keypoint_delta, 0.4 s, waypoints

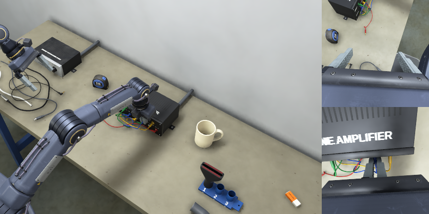R -32 1160 919, 9 99 13, 81 0 -58, 6. L -439 996 993, 58 79 -20, -32 0 -95, 110. Camera 1233, 3 76 65, 100 -3 0

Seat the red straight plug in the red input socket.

R499497498492500506508500494 L500500499
